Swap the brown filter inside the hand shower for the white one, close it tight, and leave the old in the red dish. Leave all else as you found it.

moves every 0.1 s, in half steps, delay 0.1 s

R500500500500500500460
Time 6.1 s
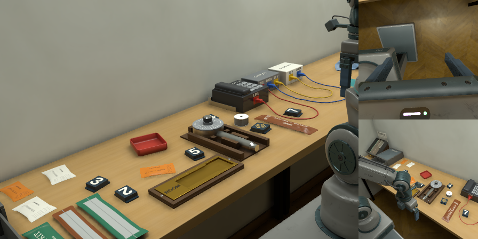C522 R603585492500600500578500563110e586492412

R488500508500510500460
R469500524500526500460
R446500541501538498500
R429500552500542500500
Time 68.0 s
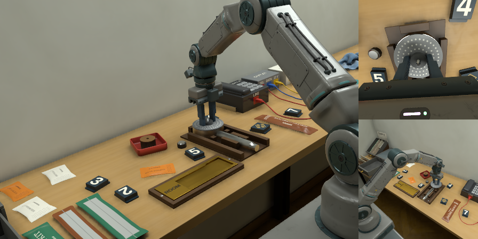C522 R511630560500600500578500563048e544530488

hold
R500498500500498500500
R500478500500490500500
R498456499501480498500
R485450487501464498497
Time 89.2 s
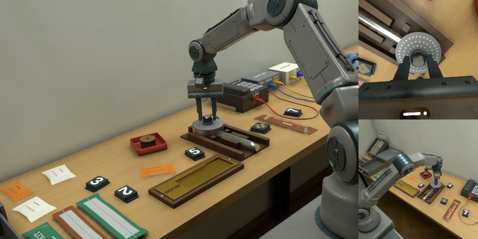C522 R511626560500600500401500515027e560532495

hold
R500500500500520500500
R500500500502560501500
R500500500502592501500
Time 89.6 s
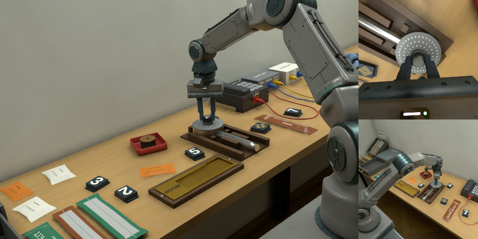C522 R511626560500600500406500534027e559531494

R500500500502604501500
R500500500502606501500
R498500499502608501500
R498500499502608501500
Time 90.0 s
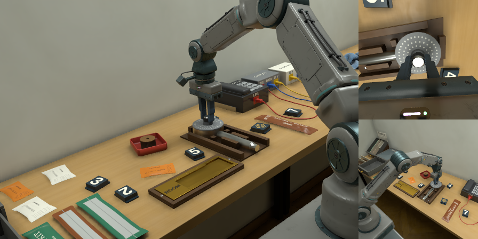C522 R511627560501600500448501585027e555530492

R500500500502608501500
R500500500502606504500
R500500500503606503500
R500500500502606501500
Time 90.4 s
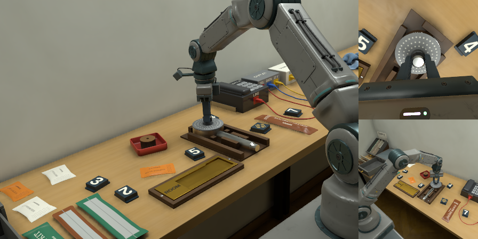C522 R511627560500600500524500597027e549529489

R498500499500608500500
R498500499500608500500
R498500499502606501500
R498500499502606501500
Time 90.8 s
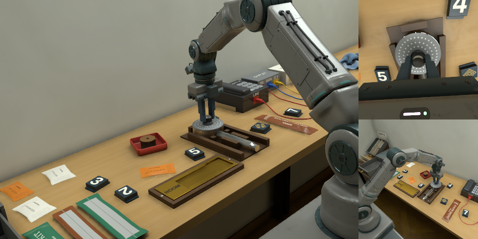C522 R511627560500600500586500551027e544529487

R498502499499606502500
R498502499499606502500
R498502499500608500500
R497500497500608500500
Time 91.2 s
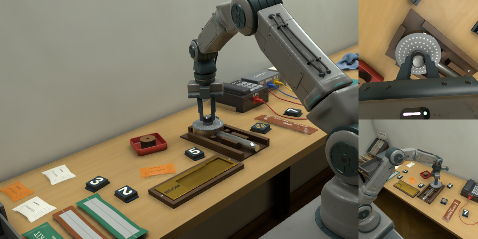C522 R511627560500600500594500466027e537529484

R497502497500606500500
R497502497500606500500
R497502497500606500500
R497502497500606500500
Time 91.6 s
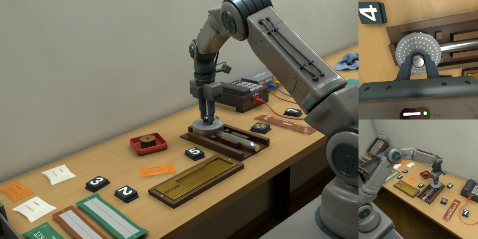C522 R511627560500600500552500414027e533530482

R497502497500606500500
R495502496500608500500
R495502496499608502500
R495502496499606502500
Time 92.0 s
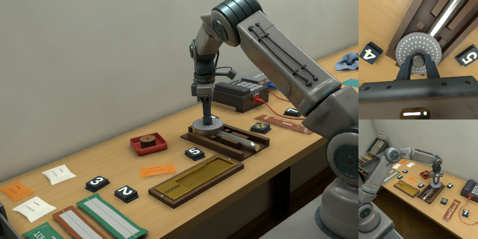C522 R511627560500600500466500406027e526533479

R495502496499606502500
R495502496500586500500
R495502496500546500500
hold
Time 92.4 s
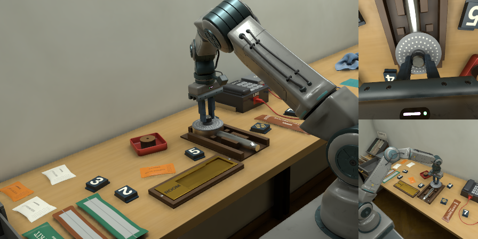C522 R511626560500600501421501439027e522535477

R497502497
hold
R500500500500500500500
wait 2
R498500499
R500500500500500500500
hold
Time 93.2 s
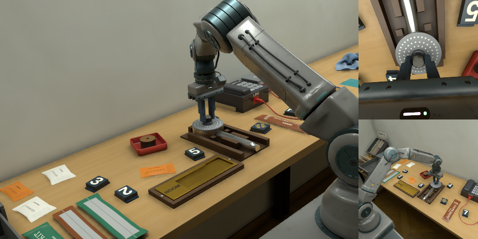C522 R511626560500600501419501442027e521535477

hold
hold
R500500500500500500510
hold
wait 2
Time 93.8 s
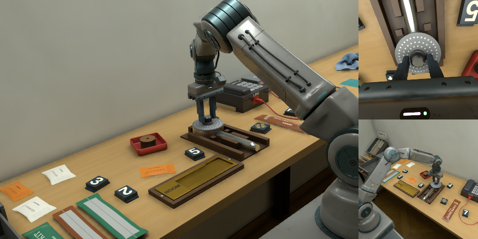C522 R511626560500600501419501442037e521535477

R500500500500492500500
R498500499497454500500
R498502499497414500500
R500502500500396500500
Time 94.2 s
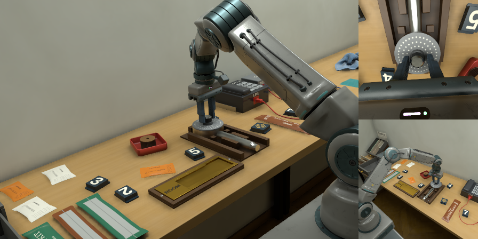C522 R511627560500600500441500419037e524534478

R498500499500394500500
R501498498500394500500
R502498501500394500500
R500500500500392500500
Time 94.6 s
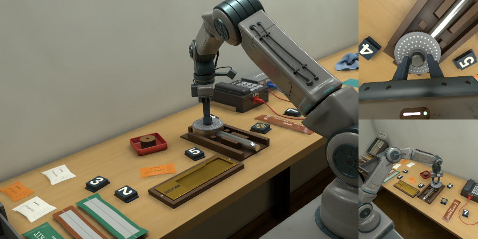C522 R511627560500600500515500401037e529531480

R498500499500392500500
R500500500501394498500
R502498501501394498500
R500500500500394500500
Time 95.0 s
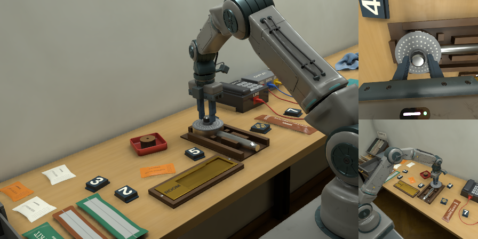C522 R511627560500600500581500441037e535530482

R502500501498394499500
R503500500498392499500
R500500500500392500500
R500500500500394500500
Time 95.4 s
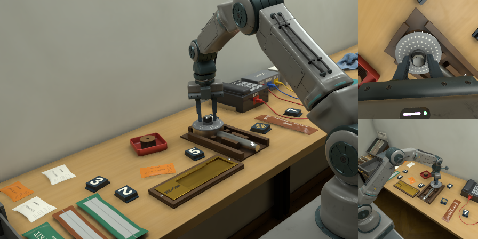C522 R511627560500600500599500516037e541529485

R500498500500394500500
R500498500500394497500
R502500501500394497500
R500502500500394500500
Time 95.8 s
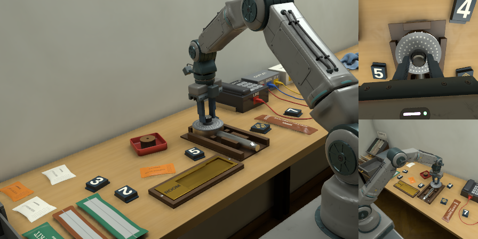C522 R511627560501600500559500581037e546529488

R500500500500400500500
R500498500500436500500
hold
hold
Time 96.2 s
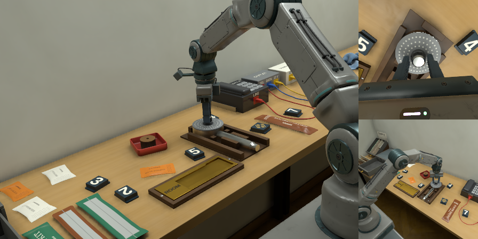C522 R511627560500600500515500599037e550529489

R500500500500500500463
hold
hold
hold
R500500500500508500500
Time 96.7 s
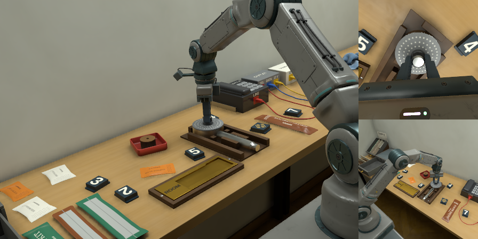C522 R511627560500600500515500599027e550529489

R500500500500542500500
R498500499500578500500
R498500499500596500500
R498500499500598500500
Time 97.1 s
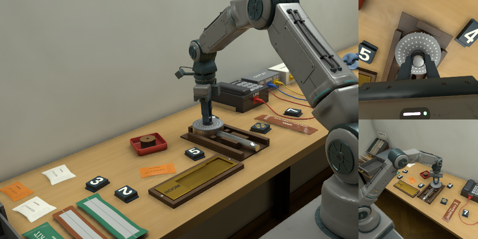C522 R511627560500600500543500590027e548529488

R498500499502598501500
R500500497502600501500
R498502499500600503500
R498502499500600503500
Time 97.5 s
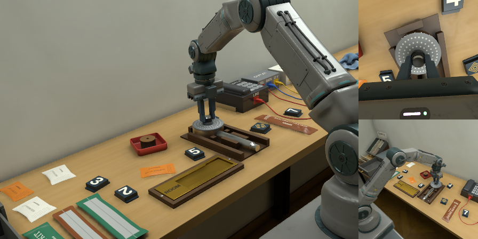C522 R511627560501600500595499530027e541529485

R497502497499598502500
R497502497500598500500
R497502497502600501500
R497502497502598501500
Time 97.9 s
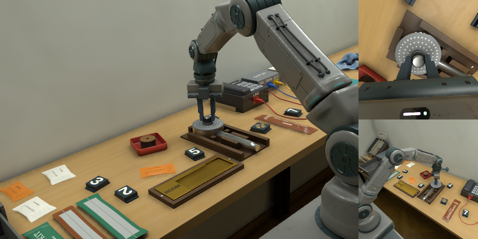C522 R511627560501600500595499468027e537529484

R497502497500588503500
R497502497499574502500
R497502497499560502500
R497502497500548503500
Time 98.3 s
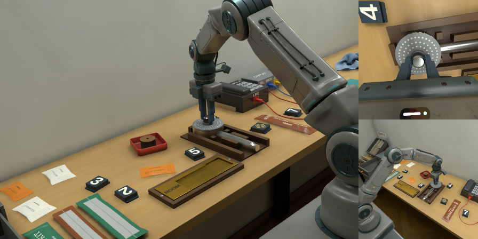C522 R511627560501600500556500417027e532531482

R497502497502538501500
R497502497500530500500
R497502497499524502500
R498502499499520502500
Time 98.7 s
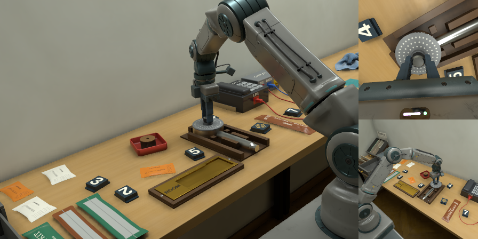C522 R511627560501600501530500405027e530531481

hold
R497502497500506500500
hold
hold
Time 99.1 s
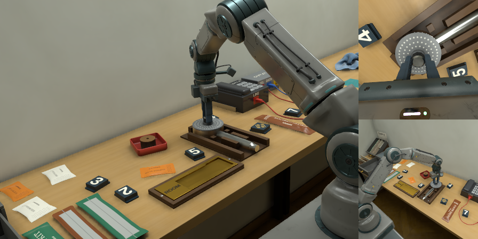C522 R511627560500600501522500403027e530531480

R500500500500500500500
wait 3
R498500499500500500523
hold
R500500500
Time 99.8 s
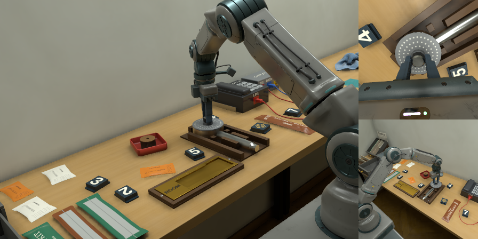C522 R511627560500600501522501402041e530531480

hold
hold
R500488500
R498472499499498502500
R498452499499488502500
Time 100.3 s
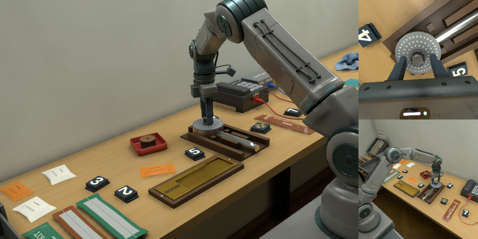C522 R511626560501600501522500402050e530531480

R501436498500478500540
R501430498500472500540
R501430498500468500540
R503444500498468499521
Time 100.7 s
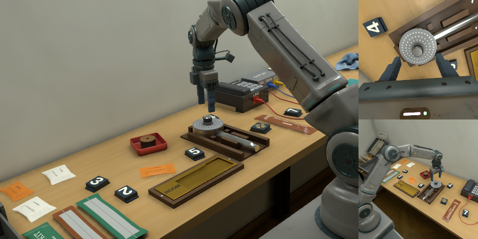C522 R511614559500600500535500406089e533526478

R500460500498472499500
R500480500500482500500
R500492500
hold
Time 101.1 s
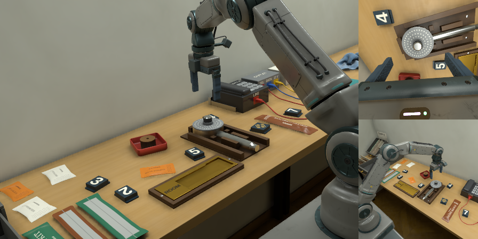C522 R511605559500600500553500415110e536523477

R500500500500500500500
hold
R500500500
hold
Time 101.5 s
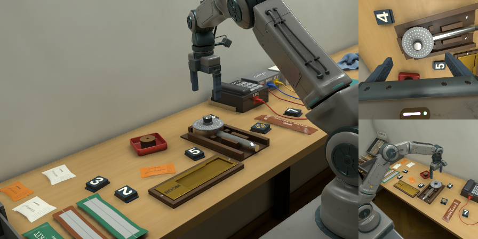C522 R511604559500600500553500415110e536523477

hold
hold
hold
hold
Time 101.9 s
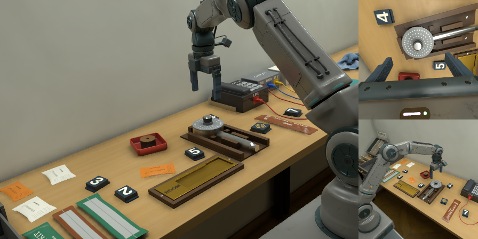C522 R511605559500600500553500415110e536523477

hold
hold
hold
hold
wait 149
done
